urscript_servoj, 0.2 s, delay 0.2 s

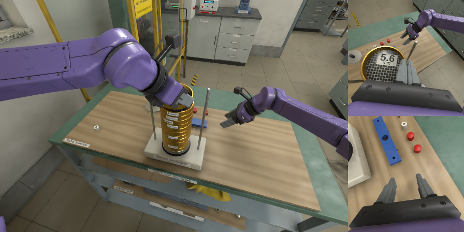R joints 98 33 69 65 113 62 -68, 671 -134 921, 21 53 -82, 93 -36 0, 55. L joints 141 47 71 119 93 59 12, 471 38 1170, 49 -50 -71, -71 -70 0, 5. Torso joints 713. Base. Camera 132 14 1433, 71 12 -69, 17 -99 0
servoj([1.7120, 0.5795, 1.2091, 1.1405, 1.9797, 1.0816, -1.1831]) # right
rq_move(106) # right
servoj([2.4540, 0.8267, 1.2396, 2.0845, 1.6216, 1.0380, 0.2165]) # left
rq_move(242) # left
set_torso([0.713])
set_base([0.000, 0.000, 0.0000])

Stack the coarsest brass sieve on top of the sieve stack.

servoj([2.4318, 0.8121, 1.2369, 2.0677, 1.6169, 1.0141, 0.2128]) # left
rq_move(254) # left
set_base([0.000, 0.000, 0.0003])
